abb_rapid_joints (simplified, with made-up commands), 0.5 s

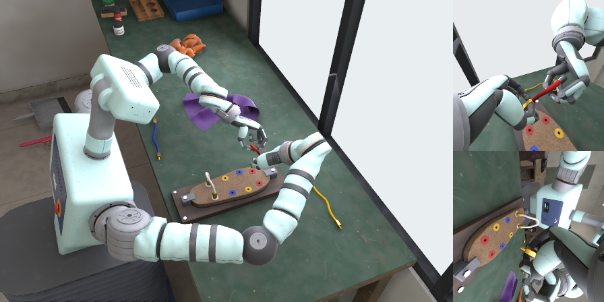R joints 96 54 -52 76 -83 124 -1, 548 -96 141, 7 71 -71, -100 6 -3, 0, tips 15 33 90, 16 41 92, 6 38 51. L joints 104 54 -65 114 -132 60 -96, 551 -56 142, -11 -68 -73, -99 14 1, 2, tips 15 -28 90, 15 -48 93, 6 -38 52. Torso joints 99. Base. Camera 149 -820 1084, 25 62 -74, 93 -38 0
T_ROB_R: MoveAbsJ [96.4,54.4,-52.2,75.7,-83.0,124.0,-1.5], v10, fine, tool0;
T_ROB_R: g_MoveTo 0.0;
T_ROB_R: Set_thumb [15.2,32.7,90.2];
T_ROB_R: Set_index [16.4,41.2,91.6];
T_ROB_R: Set_middle [5.7,37.9,51.4];
T_ROB_L: MoveAbsJ [103.6,54.2,-64.6,113.6,-132.1,60.0,-95.8], v10, fine, tool0;
T_ROB_L: g_MoveTo 2.4;
T_ROB_L: Set_thumb [14.7,-28.0,89.9];
T_ROB_L: Set_index [15.1,-48.5,92.6];
T_ROB_L: Set_middle [5.7,-37.6,52.4];
Set_torso [98.9];
Set_base [0.0,0.0,0.0];

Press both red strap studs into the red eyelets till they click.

T_ROB_R: MoveAbsJ [99.8,51.9,-56.6,70.8,-85.2,130.0,-7.1], v40, fine, tool0;
T_ROB_R: g_MoveTo 0.1;
T_ROB_R: Set_thumb [16.1,45.2,83.2];
T_ROB_R: Set_index [18.3,30.3,83.6];
T_ROB_R: Set_middle [5.7,37.0,53.1];
T_ROB_L: MoveAbsJ [105.3,53.0,-66.5,113.9,-135.3,62.9,-94.5], v20, fine, tool0;
T_ROB_L: g_MoveTo 0.0;
T_ROB_L: Set_thumb [17.2,-38.4,85.7];
T_ROB_L: Set_index [18.1,-36.0,84.2];
T_ROB_L: Set_middle [5.6,-37.7,52.3];
Set_base [-0.1,0.2,0.0];
